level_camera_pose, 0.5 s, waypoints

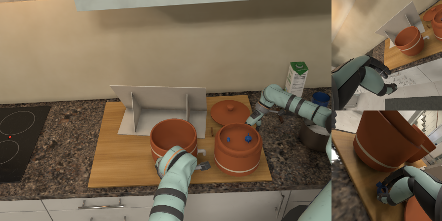R 316 1085 1043, 4 100 -9, -93 0 -37, 19, tips 12 23 104, 18 54 105, 3 54 105. L -49 780 582, -1 100 0, 48 0 -88, 25, tips 13 -21 104, 18 -59 106, 3 -58 105. Base. Camera 1127, -5 66 75, 100 7 0
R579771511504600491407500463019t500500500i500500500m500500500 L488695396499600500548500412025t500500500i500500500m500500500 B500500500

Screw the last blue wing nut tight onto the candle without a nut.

R570739515506599491411501454004t501516495i499490497m500495498 L488695396499600500548500412026m500499500
